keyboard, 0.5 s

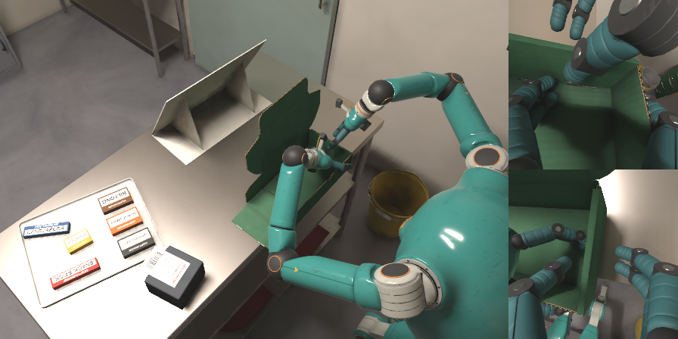R 265 1080 954, -43 90 1, 49 23 84, 55, tips 0 -37 145, 12 36 147, -12 36 147. L 263 1121 905, 62 63 47, 72 -22 -66, 92, tips 0 55 146, 12 -56 147, -12 -53 147. Base. Camera 1158, 0 79 61, 100 0 0

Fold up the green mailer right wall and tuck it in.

R> a27 r3 w30 k7 q21 j21 L> k1 j1 z3 thumb 0 1 -1 index 0 1 -1 middle 0 -1 0
